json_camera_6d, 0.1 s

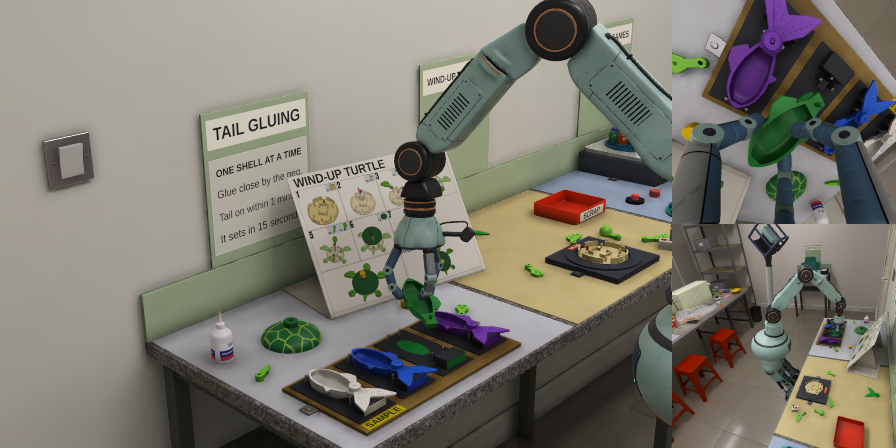R 155 130 1741, 1 98 19, -65 15 -75, 41, tips 0 -33 147, 14 9 142, -29 18 146. Base. Camera 823, -3 -94 -34
{"arm": {"position": [0.155, 0.130, 1.741], "rotation": [0.762, 0.115, -0.637, -0.647, 0.145, -0.748], "gripper": 0.041, "thumb": [0.000, -0.033, 0.147], "index": [0.014, 0.009, 0.142], "middle": [-0.029, 0.018, 0.146]}, "base": [0.000, 0.000, 0.000]}

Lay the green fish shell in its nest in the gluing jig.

{"arm": {"position": [0.147, 0.143, 1.731], "rotation": [0.817, -0.016, -0.577, -0.569, 0.144, -0.809], "gripper": 0.025, "thumb": [0.000, -0.021, 0.143], "index": [0.014, 0.009, 0.142], "middle": [-0.019, 0.002, 0.141]}, "base": [0.000, 0.000, 0.000]}
